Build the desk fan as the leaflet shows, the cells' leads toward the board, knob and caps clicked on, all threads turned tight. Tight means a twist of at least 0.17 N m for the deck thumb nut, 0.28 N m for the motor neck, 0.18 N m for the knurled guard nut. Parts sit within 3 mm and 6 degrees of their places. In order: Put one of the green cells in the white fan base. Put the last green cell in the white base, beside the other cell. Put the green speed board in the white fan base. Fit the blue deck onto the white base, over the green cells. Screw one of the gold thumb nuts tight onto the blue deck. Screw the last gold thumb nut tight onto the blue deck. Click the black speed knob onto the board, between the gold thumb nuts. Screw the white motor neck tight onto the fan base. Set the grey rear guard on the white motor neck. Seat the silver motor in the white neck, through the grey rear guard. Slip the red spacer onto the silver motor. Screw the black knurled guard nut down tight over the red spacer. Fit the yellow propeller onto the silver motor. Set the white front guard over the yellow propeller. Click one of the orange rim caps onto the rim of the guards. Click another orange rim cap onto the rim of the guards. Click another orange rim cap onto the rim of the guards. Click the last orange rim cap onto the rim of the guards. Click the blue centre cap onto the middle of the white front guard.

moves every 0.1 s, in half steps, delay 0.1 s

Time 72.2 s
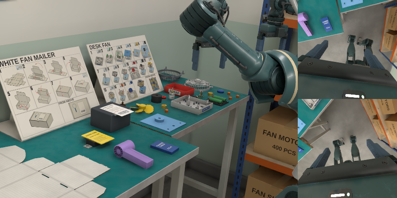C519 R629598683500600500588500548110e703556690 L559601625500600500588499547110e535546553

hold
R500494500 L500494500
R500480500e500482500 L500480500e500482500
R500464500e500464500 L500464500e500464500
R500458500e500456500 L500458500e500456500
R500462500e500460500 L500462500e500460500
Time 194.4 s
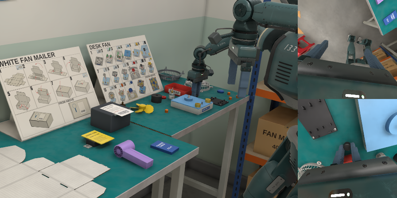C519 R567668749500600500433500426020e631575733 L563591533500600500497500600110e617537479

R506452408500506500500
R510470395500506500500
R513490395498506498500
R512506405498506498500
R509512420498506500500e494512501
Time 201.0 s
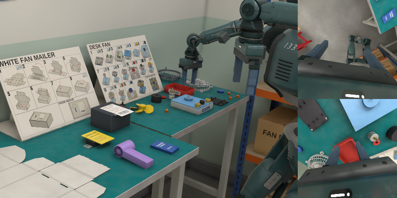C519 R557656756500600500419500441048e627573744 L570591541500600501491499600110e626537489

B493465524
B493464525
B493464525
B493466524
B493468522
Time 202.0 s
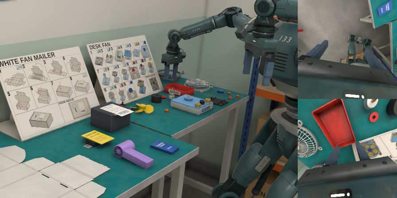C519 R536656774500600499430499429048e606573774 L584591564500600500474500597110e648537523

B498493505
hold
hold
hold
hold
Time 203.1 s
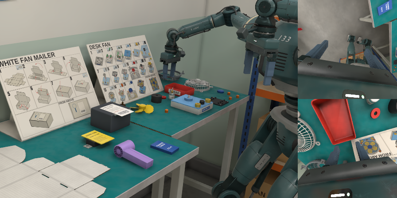C519 R534655779497600499437498422048e605572777 L585591566500600500473499596110e650537527

R484490577502434518500
R469496583507426521500
R457500583509426521500
R446502571508438519500
R445500557509454514500
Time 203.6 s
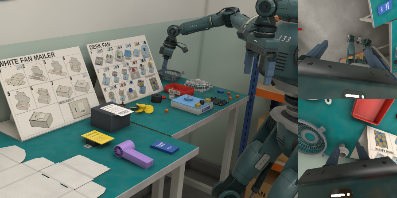C519 R526654800481598497495496400048e604574777 L585591566500600500473499596110e650537527

R455498539506472509500
R469496525503488503500
R482498512502496502500
hold
hold
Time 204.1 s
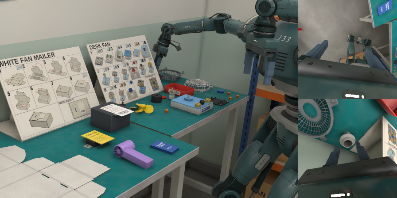C519 R517653808476597496513500401048e595582775 L585591566500600500473499596110e650537527

hold
R494510499
R487522497
R487534495
R489536498
R494524499
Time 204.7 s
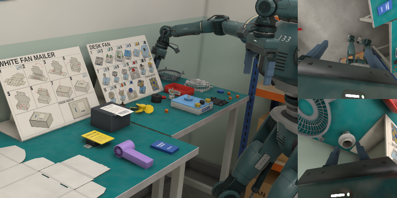C519 R515659807476597497513500401048e591586773 L585591566500600500473499596110e650537527

hold
R500500500
R500500500500500500460
R500500500500500500460
R500500500500500500460
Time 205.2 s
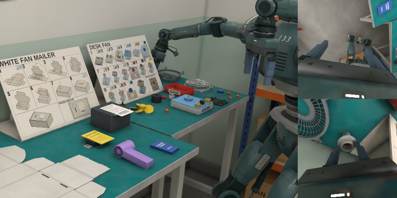C519 R514661807475597497513500401043e590586773 L585591566500600500473499596110e650537527

R500500500500500500461
hold
hold
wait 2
R502488500
R508472498
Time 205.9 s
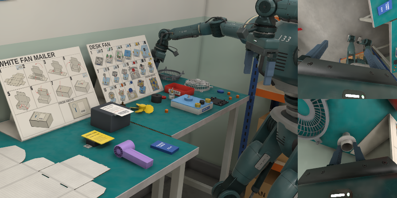C519 R514660807476597497513500401033e590586773 L585591566500600500473499596110e650537527

R516442498500498500500
R525416490502492498500
R537406471503478495500
R542410448503464495500
R544436423505448493500e557464510
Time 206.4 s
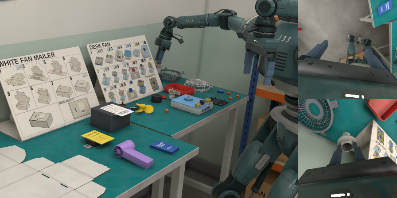C519 R521641803478597496525502403033e600577776 L585591566500600500473500596110e650537527

R543462400506432490500e548476506
R541484388504424489500e533484503
R538498383502420489500
R534512384500418490500
R532520384496416491500
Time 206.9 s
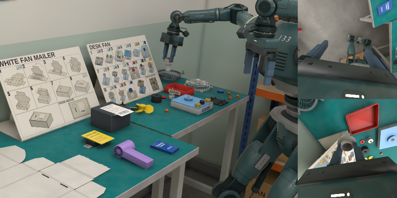C519 R532634775490599491579502439033e612570778 L585591566500600500473500596110e650537527

R536524383494416493500
R542526386493420495500
R549526389491420496500
R554524394487422497500
R553522406487428497500
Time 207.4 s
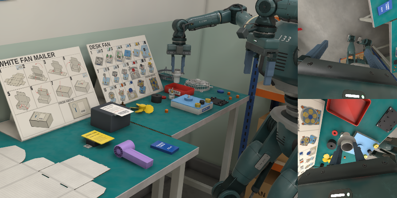C519 R544640744505599484599497512033e611570778 L585591566500600500473500596110e650537527

R548518422487438499500
R536514443490454500500e492512500
R524508462492470500500
R512504481496486499500
hold
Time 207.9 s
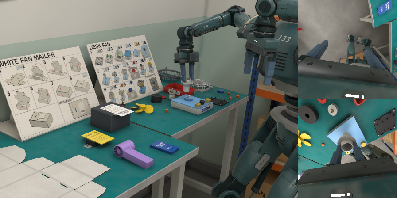C519 R554644728513597479584500554033e609572778 L585591566500600500473499596110e650537527

R500500500500500500500
hold
R500500500
R504502491
R512502479
R512502473
R511502475
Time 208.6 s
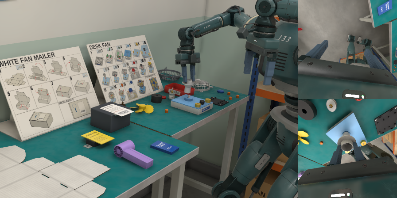C519 R555644726514597479584500554033e608572778 L585591566500600500473499596110e650537527

R507504484
R503504493498500500500
R502504500
hold
R500500500
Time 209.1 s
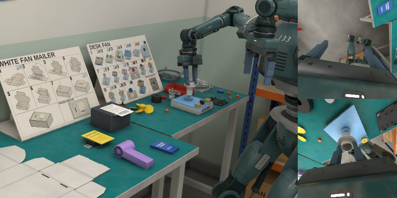C519 R557645722513597479584500554033e608572778 L585591566500600500473499596110e650537527

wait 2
R500502500
R500506500
R500508500
R500508500
R500508500
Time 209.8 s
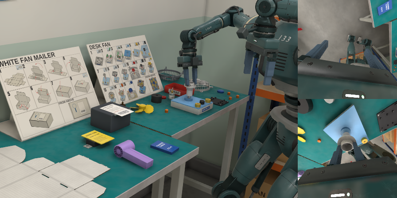C519 R557646722514597479584500554033e607573777 L585591566500600500473499596110e650537527

R500506500
R500506500
R500506500
R500508500502500500500
R500500500
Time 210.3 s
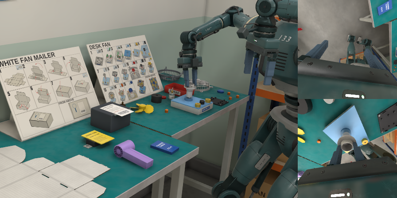C519 R557648722513597479584501554033e607573777 L586591566500600500473499596110e650537527

R500500500500500500500
hold
hold
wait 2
R500500498500500500531
hold
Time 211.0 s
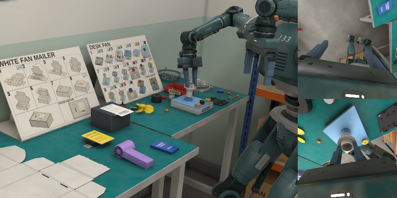C519 R557648722513597479584501554033e607573777 L585591566500600500473499596110e650537527

hold
hold
hold
hold
R498504500505500503500
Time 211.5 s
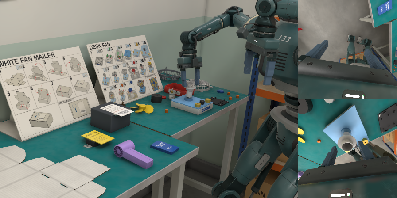C519 R557648722513597479584501554064e607573777 L585591566500600500473499596110e650537527

R497510503514500507500
R498512502519500510500
R499512504521500512500
R499514504519500512500
R498512502517500511500
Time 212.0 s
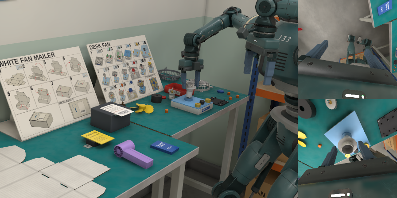C519 R557650723505600493584500554064e605574777 L585591566500600500473499596110e650537527

R498508500512476508500
R498504500505434503500
R500502502500404500500
R500500500500396500500
R500498500500396500500
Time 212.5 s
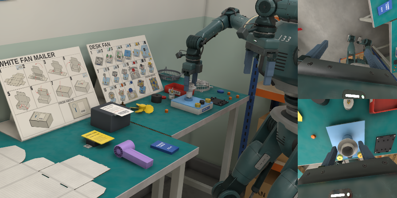C519 R556652723500600500536500593064e603574777 L585591566500600500473499596110e650537527

R500500500500394498500
R500500500498394498500
R500500500498394498500
R500500500500418500460
R500500500500462500460
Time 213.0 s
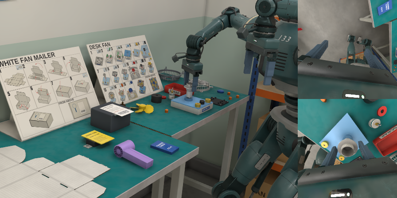C519 R556652723500600500447500585058e603574777 L585591566500600500473499596110e650537527

R500500500500490500460
R500500500500500500490
R500500500500526500490
R500500500500574500490
R500500500500606500500e502508502
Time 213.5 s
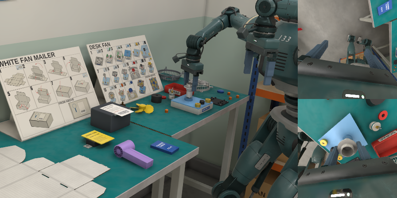C519 R556652723501600500465500594054e603574777 L585591566500600500473499596110e650537527

R500500498500616502500
R500500498502614502500
R500500498502616500500
R502500498502616500500
R502500498500616500500
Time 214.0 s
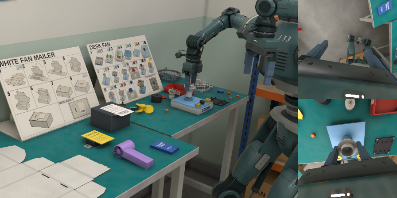C519 R556652723500600500559500581054e604574777 L585591566500600500473500596110e650537527

R502500498500614500500
R499500496502614500500
R499500496502616500500
R499500496500616502500
R499500496500616502500
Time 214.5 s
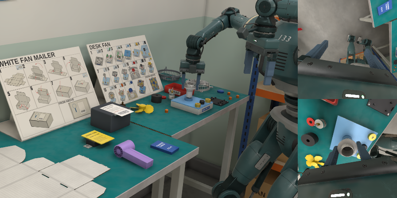C519 R557652723501600501599499485054e603574777 L585591566500600500473500596110e650537527

R499500496500616502500
R499500496500614502500e502508502
R500500498502616502500
R500500498502616502500
R500500500502616502500
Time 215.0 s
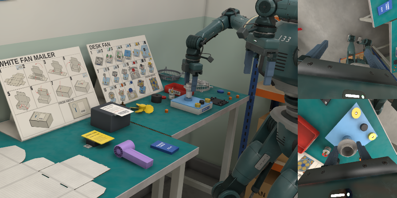C519 R556652723501600499532499405054e604575777 L585591566500600500473499596110e650537527

R500500500504616501500
R500500500504616501500
R500500500504616499500
R500500500502616500500
R500500502502616498500
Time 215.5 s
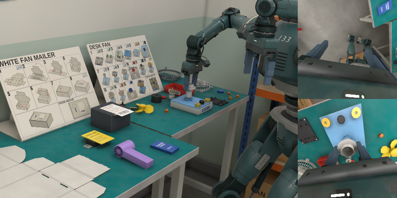C519 R556652723499600499430499429054e604575777 L585591566500600500473499596110e650537527

R500500502502616498500
R502500502502618498500
R502500502502616498500
R502500502502590498500
R502500502502544498500
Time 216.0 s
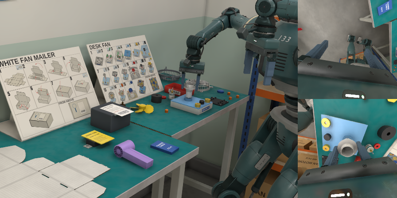C519 R556652723500600500405500533054e604574777 L585591566500600500473499596110e650537527

hold
hold
R502500502500500498510
hold
hold
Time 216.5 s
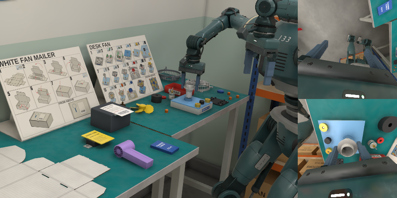C519 R556652723500600500407500538063e604575777 L585591566500600500473499596110e650537527

hold
R500500500500490500500
R500500500500450500500e500508500
R500500500500408500500
R500500498500390500500
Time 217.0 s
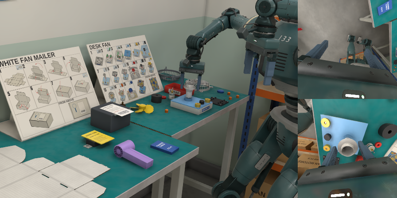C519 R556652723500600500401500513064e604575777 L585591566500600500473499596110e650537527

R500500500500384498500
R500500500500384498500
R500500500498384498500
R500500500498384500500
R500500500500384500500
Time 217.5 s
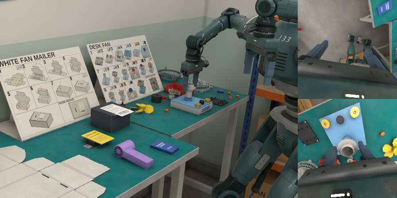C519 R556652723501600500443500418064e603575777 L585591566500600500473499596110e650537527

R500500500500386500500
R500500500500384498500
R500500500500384498500e500506502
R500500500498386498500
R500500500498384500500
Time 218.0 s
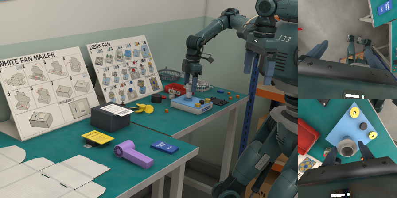C519 R556652723501600500547500412064e603575777 L585591566500600500473499596110e650537527

R502500500500384500500
R500498500500384498500
R500500500500384498500
R500502500498384498500
R500500500498384498500
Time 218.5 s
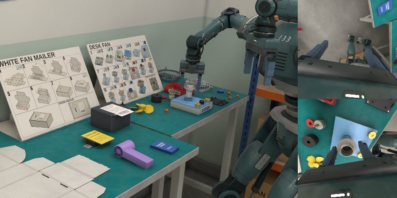C519 R556652723500600500600500501064e603575777 L585591566500600500473499596110e650537527

R500500500500384500500
R500500500500386500500
R500500500500386498500e503506503
R500500500498384498500
R498500500498384498500
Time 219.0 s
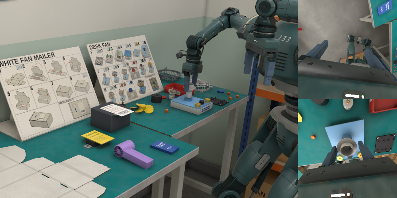C519 R556652723500600500545500589064e603575777 L585591566500600500473499596110e650537527

R500500500500384500500
R500500500500384500500
R500500500500392500460
R500500500500434500460
R500500500500476500460
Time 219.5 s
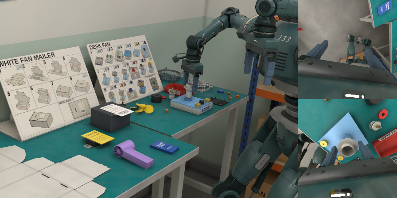C519 R556652723500600500447500585059e603574777 L585591566500600500473499596110e650537527

R500500498500496498460
R500500498500508500490
R500500498500548500490
R500500498500592500490
R500500498500612502500
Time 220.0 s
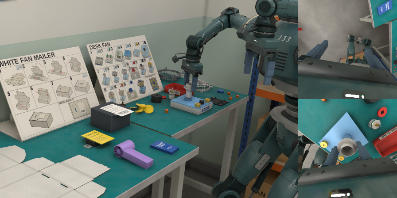C519 R556652723501600500465500594054e603574777 L585591566500600500473499596110e650537527

R500500500500614502500
R500500500500614502500
R500500500502614500500
R500500500502614500500e500508502
R500500500502614502500
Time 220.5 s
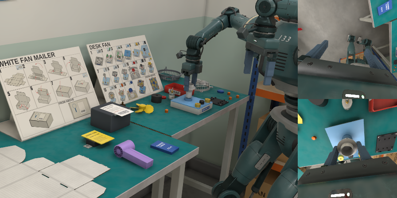C519 R556652723500600500566500575054e603574777 L585591566500600500473499596110e650537527

R500500500502614500500
R500500500502614500500
R500500502502614500500
R502500502500612500500
R502500502500614502500
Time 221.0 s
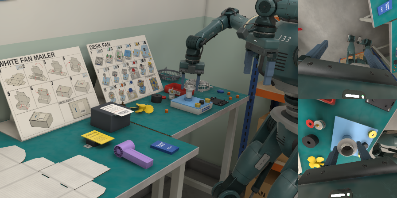C519 R556653723501600500598499478054e603575777 L585591566500600500473499596110e650537527

R502500500502614502500
R502500500502614500500
R502500500502614502500
R502500500502614502500e502506502
R502500500502614500500
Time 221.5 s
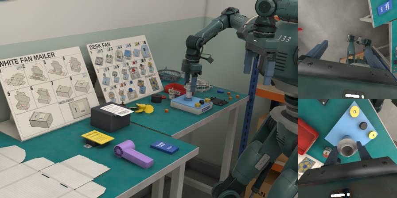C519 R556653723500600499527499404054e603574777 L585591566500600500473500596110e650537527

R502500500504614499500
R502500500504614499500
R502500500504612499500
R502500500502614500500
R502500498502614500500
